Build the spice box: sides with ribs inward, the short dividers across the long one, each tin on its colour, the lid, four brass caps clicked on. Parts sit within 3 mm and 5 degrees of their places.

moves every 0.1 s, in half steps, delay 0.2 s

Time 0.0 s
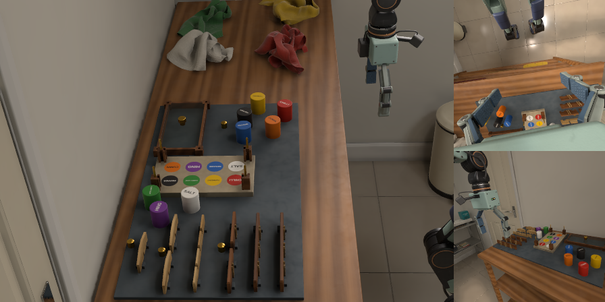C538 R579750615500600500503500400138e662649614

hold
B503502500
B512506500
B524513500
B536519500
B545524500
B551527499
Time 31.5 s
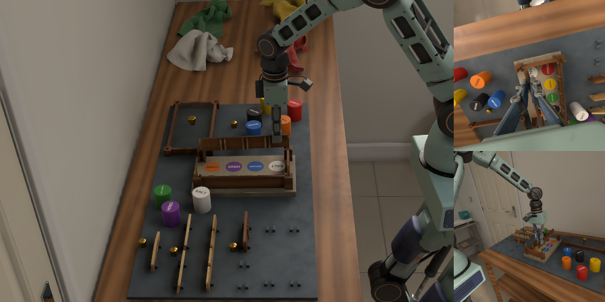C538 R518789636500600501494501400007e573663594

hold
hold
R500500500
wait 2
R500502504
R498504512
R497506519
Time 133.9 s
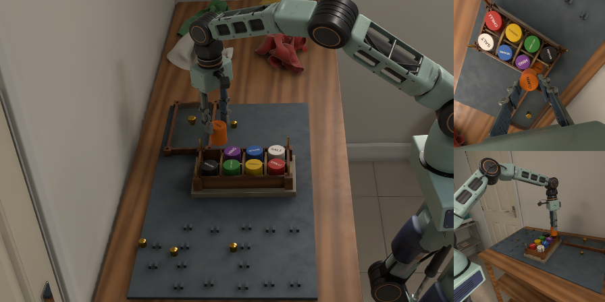C538 R475780639501600501424501435044e548687594

R491514495
R499506498
hold
R500500500
hold
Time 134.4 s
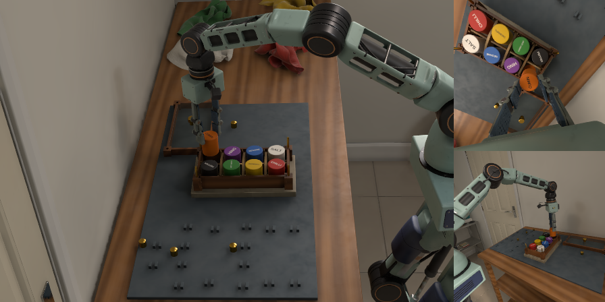C538 R473784636500600500424500435044e546689593

hold
R501500502
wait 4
R501508497
R500518496
R500532496
R499542498
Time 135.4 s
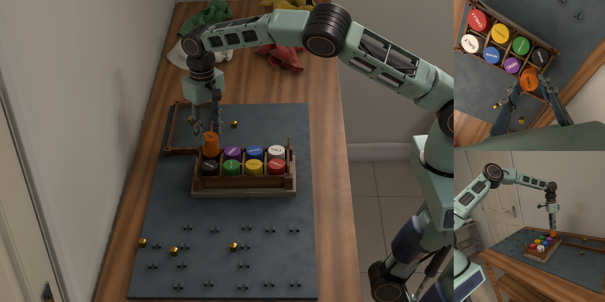C538 R473786636500600500424500435044e546690593

R500544500
R501540502
R500528500
R500518500500500500510
R500508500500500500509
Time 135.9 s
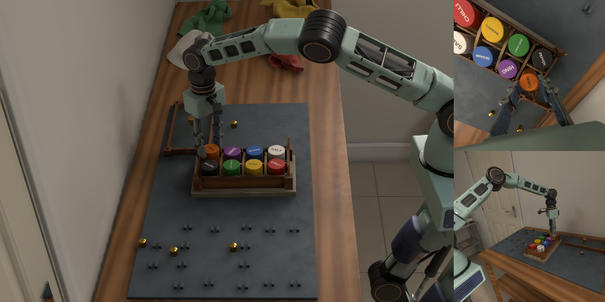C538 R473796636500600500424500435044e543694594

hold
hold
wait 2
R500488500
R501474502
R496456512502500504500
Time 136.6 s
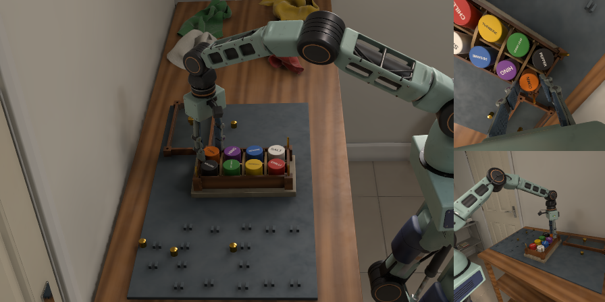C538 R473797636500600500424500435053e543694594

R492448527504500505489
R484456556509500507500
R477476581513500510500
R472498594514500514500
R472508598515500515500
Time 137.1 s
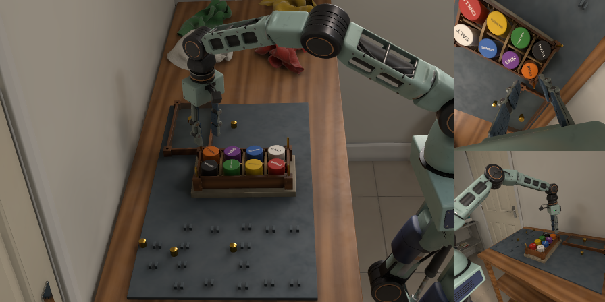C538 R470786645496600505424500435042e545692597

R472516598517500515500
R470522599517500515500
R469524597517500515500
R471524597517500515500
R476526582514500514500e489542531
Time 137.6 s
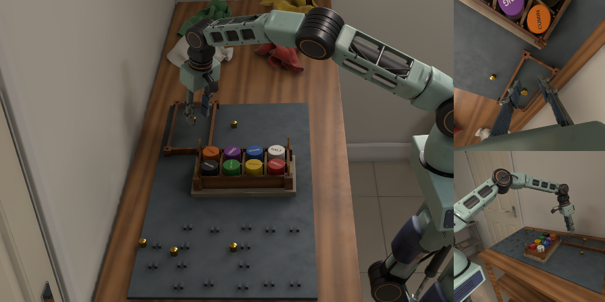C538 R463789671484597519424500435042e543700608

R480528562511500511500
R487524536508500508500
R494518518
R499510503
R499506498
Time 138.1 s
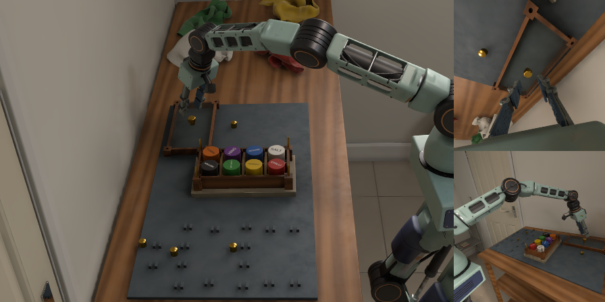C538 R458796688475593528424499435042e541709614

R499502498
hold
hold
R499506498
R499514498
R499528498
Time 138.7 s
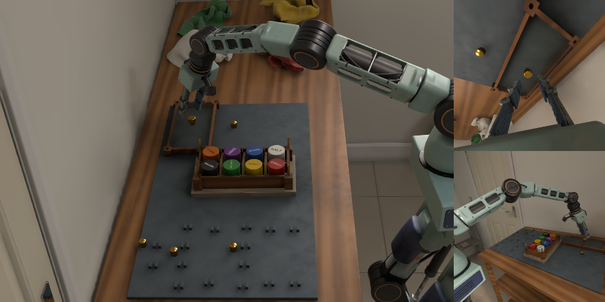C538 R458797688475593528424499435042e541709614

R498536501
R498532501
R500522500
hold
R500504500
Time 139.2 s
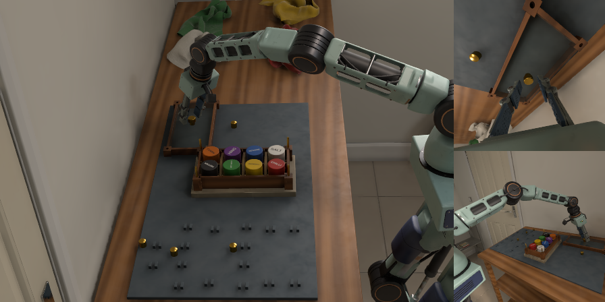C538 R457804688475593528424499435042e540713614

hold
R500500500500500500471
hold
hold
hold
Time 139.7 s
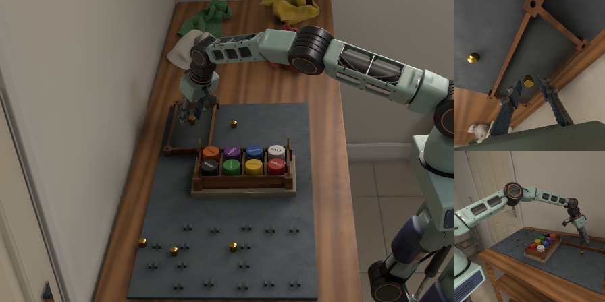C538 R458805688475593528424499435041e540713614

hold
hold
hold
hold
R499486498
R501468497500498500500
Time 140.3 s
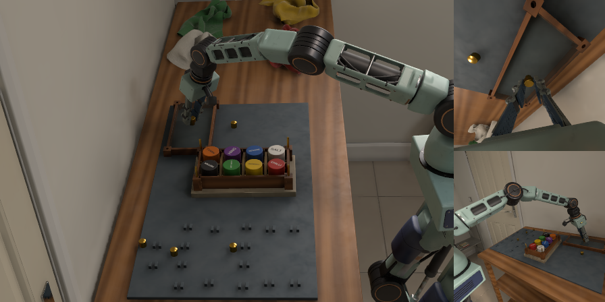C538 R458805688475593528424499435023e540713614

R504434494500494500500
R511410485499488498500
R519400468498478494500
R530406453496466491500
R541420437496454491500
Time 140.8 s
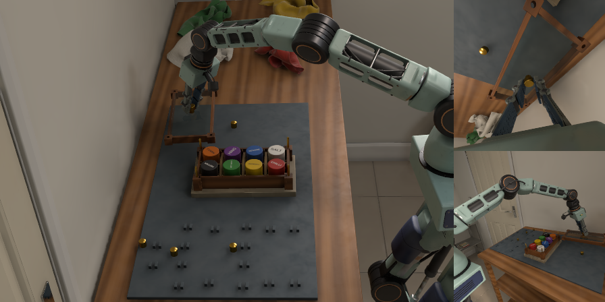C538 R460788684474593525431500428023e544701612

R550436423495442489500
R554458412494436490500
R557474409492432492500
R558486411494434496500
R557492407495432498500
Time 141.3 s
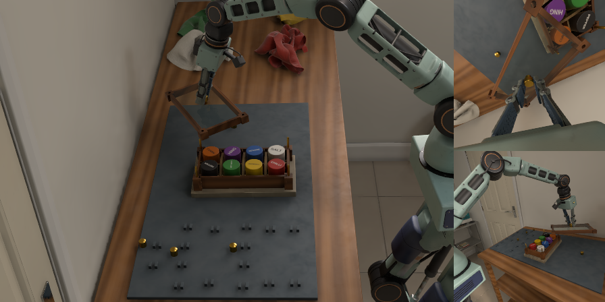C538 R472773664472596507477501403023e559678608

R557496407494432502500e552456496
R557500409493430505500
R556504412494432507500
R554512412495436509500
R545524427495448509500
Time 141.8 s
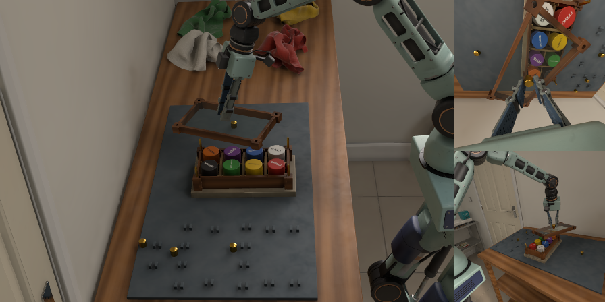C538 R487772639471595486540498408023e574665607

R533532449497462508500
R519530473497478503500
R507520491498492501500
hold
R500502500
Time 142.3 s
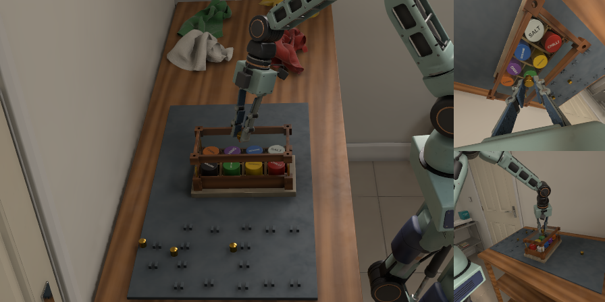C538 R495779627472593475566499425023e578664609

hold
R500500500
hold
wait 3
R501504502501500502500
R503510501
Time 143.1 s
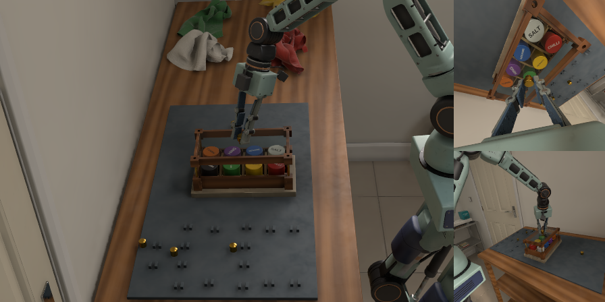C538 R495779627472593474566499425023e578664609

R502516499501500502500
R500522500
R500532500
R501538502
R500532500
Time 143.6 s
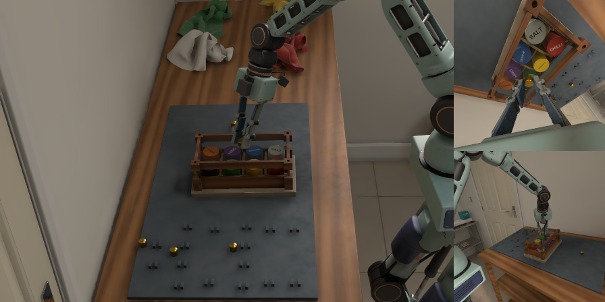C538 R495785627471592475566500425023e576665611

R500520500500500500511
R502510499
hold
hold
R500500500
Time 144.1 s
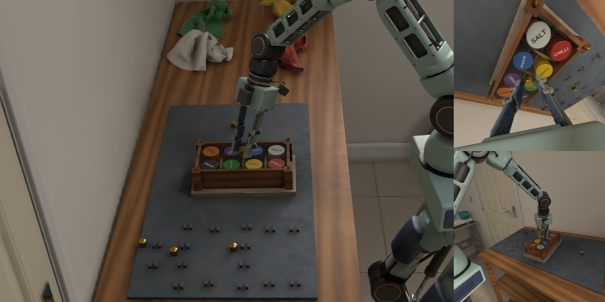C538 R495790627471592475566500425034e574667613

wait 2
R500486500
R499470498
R499454492502502499500
R498450479501504497496
R494468448503508492500
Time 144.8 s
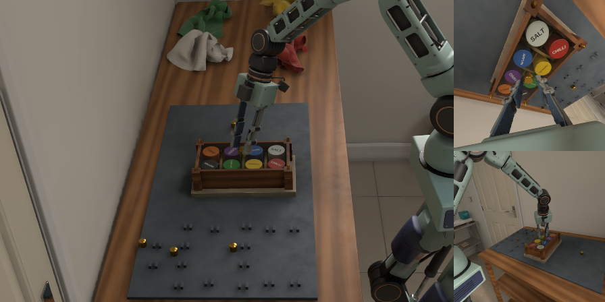C538 R495785627471592475565500424034e576665611

R488498420505512485500
R485520402506516484500
R485532398508516484500
R487536397508518484500
R485538396508518484500
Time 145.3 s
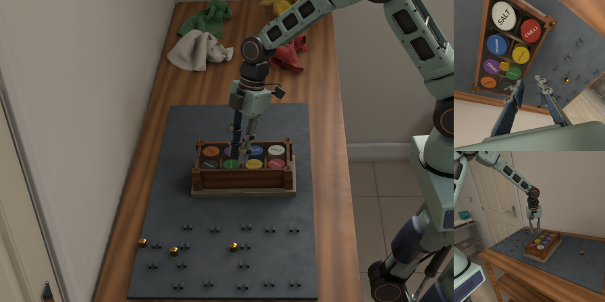C538 R492784606479596483556497417030e574663597

R484540394509518485500
R485540396509518485500e460528419
R485538398510518487500
R485536398510518487500
R487534406508516488500
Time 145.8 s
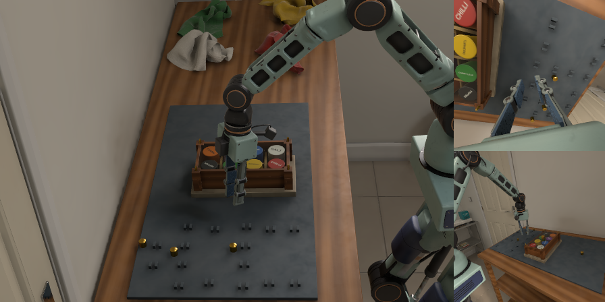C538 R488795577492599494541498409030e563670576

R488532420507514491500
R494528444506510493500
R498522468503506497500
R498512490
R498504496
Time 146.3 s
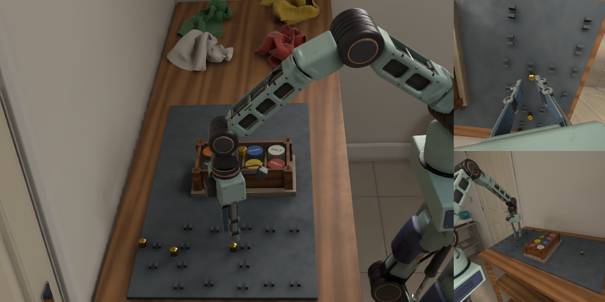C538 R486803559500600501531501405030e557679562

hold
R500502500
hold
hold
hold
R502512499
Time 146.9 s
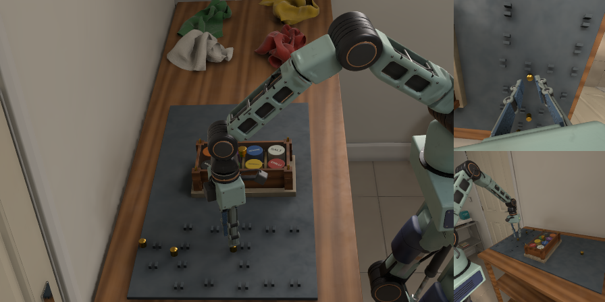C538 R486804558499600500531500405030e556680562

R503526497
R503534497
R499532498
R500522500
R500512500
hold
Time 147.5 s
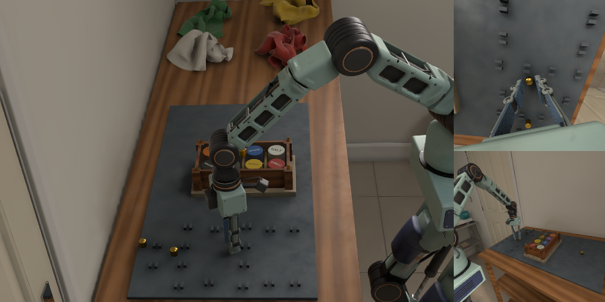C538 R486811558500600500531500405030e553683562

hold
R500498500500500500479
hold
R500500500
hold
